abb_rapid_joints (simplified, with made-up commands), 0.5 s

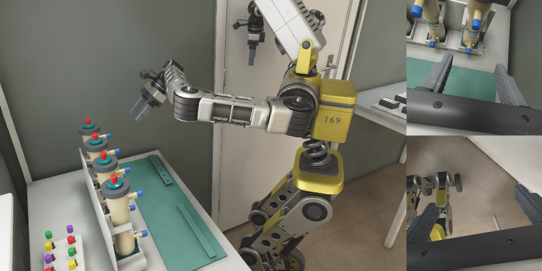R joints 8 121 26 121 -50 101 -148, 275 -319 1156, 3 -7 -100, 13 -99 7, 110. L joints 97 21 -91 82 -128 104 -79, 591 172 1040, 50 51 -70, 72 -70 0, 60. Torso joints 388. Base. Camera 39 1038 1503, 28 -83 -48, -94 -33 1
T_ROB_R: MoveAbsJ [8.5,120.5,25.6,121.2,-49.8,101.0,-148.2], v10, fine, tool0;
T_ROB_R: g_MoveTo 110.0;
T_ROB_L: MoveAbsJ [96.5,21.0,-91.1,82.4,-128.4,103.6,-79.2], v10, fine, tool0;
T_ROB_L: g_MoveTo 60.1;
Set_torso [388.4];
Set_base [0.0,0.0,0.0];

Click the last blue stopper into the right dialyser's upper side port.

T_ROB_L: MoveAbsJ [96.9,20.5,-90.7,83.1,-127.8,104.7,-78.5], v20, fine, tool0;
